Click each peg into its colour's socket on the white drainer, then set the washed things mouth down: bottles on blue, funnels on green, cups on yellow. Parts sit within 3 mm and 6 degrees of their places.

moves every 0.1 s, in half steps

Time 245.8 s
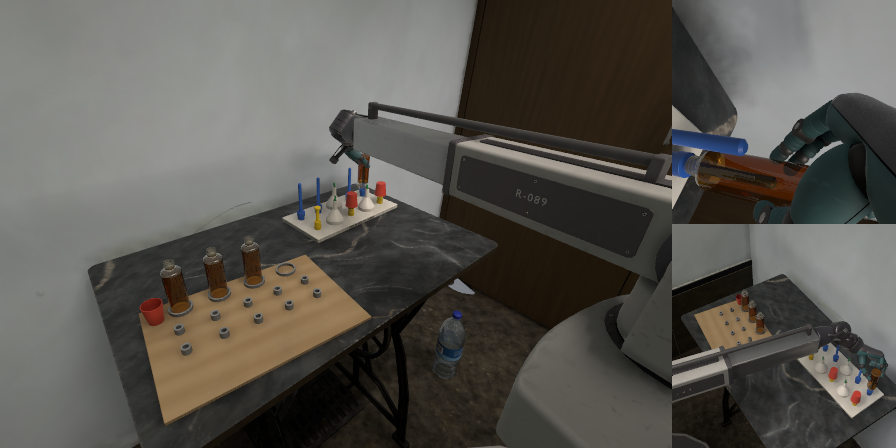C528 R522591526563572530458499591032t516523622i524570623m507569623r492528564l483531556e517551465

R502510501t501509498i499496499m500495498
Rt500503500i500499500m500499500r500500499
Rt500499500i500501500m500501500r500500501
Rr500500501
Rt500499500i500501500m500501500r500500499
Ri500501500m500501500r500500499
Rt500497500i500503500m500503500
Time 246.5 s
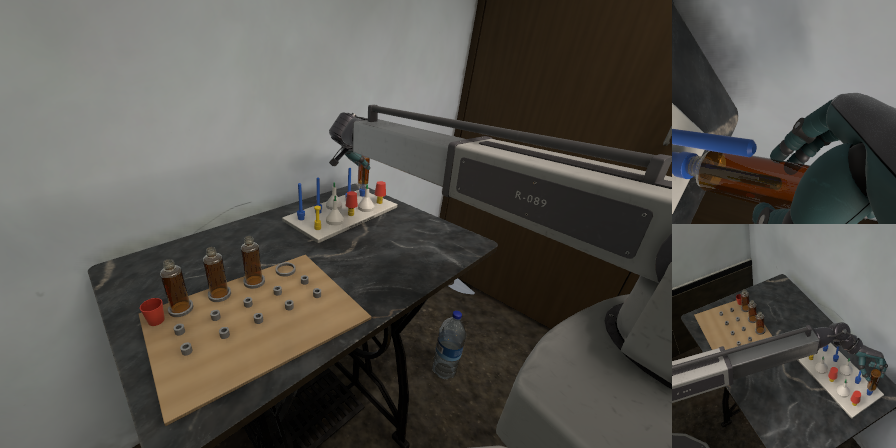C528 R522592526563571531458498591036t516521622i524572623m507571623r493528564l483531556e517552464

Rt500494500i500507500m500508500r500500503l500499504
Rt500494500i500508500m500509500r499499505l499500505
Rt499496500r499501508l499500509
Rl500500505
Rr500501504l500501508
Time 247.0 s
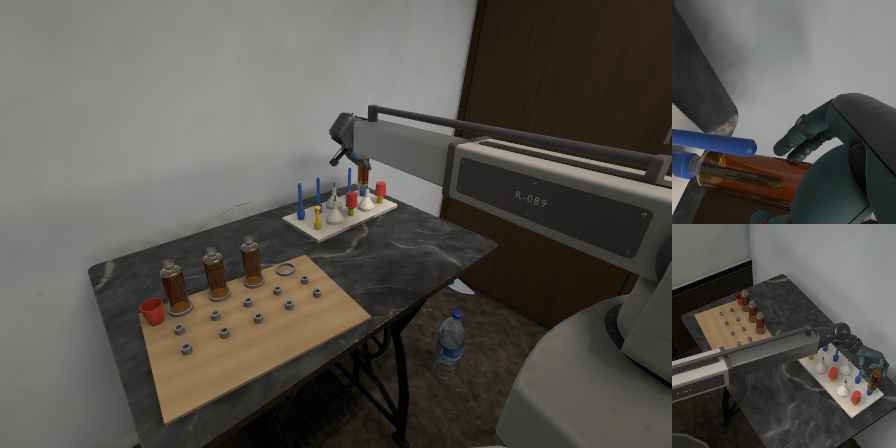C528 R522592526563571531458498591051t515515622i524580623m507580623r492529572l482531564e517552464

Rr500501503
Rr500501503l500501505
hold
Rr499501502l500501502
hold
